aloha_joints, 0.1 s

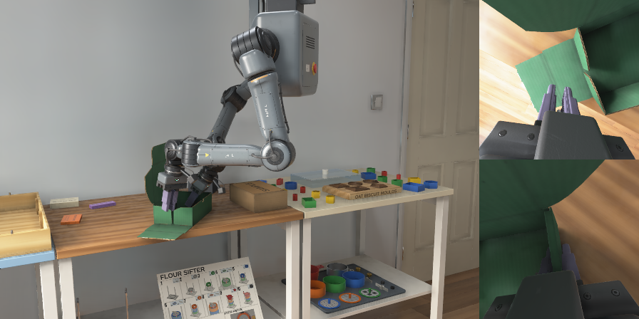R joints 60 16 -122 91 -26 -59 139, 414 -38 27, 55 5 -83, 10 -99 1, 13. L joints -20 1 4 116 -25 -83 -5, 354 245 88, 21 0 -98, -43 -90 -9, 14. Torso joints 637. Base. Camera -455 1664 515, 35 -92 -16, -94 -35 -2
[-0.352, 0.015, 0.078, 2.016, -0.433, -1.444, -0.083, 0.15, 1.041, 0.278, -2.121, 1.589, -0.454, -1.029, 2.428, 0.14, 0.637, 0.000, 0.000, 0.000]

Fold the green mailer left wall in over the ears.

[-0.283, -0.061, 0.238, 1.962, -0.623, -1.531, -0.357, 0.15, 1.039, 0.252, -2.178, 1.565, -0.394, -1.050, 2.416, 0.06, 0.636, 0.000, 0.000, 0.000]
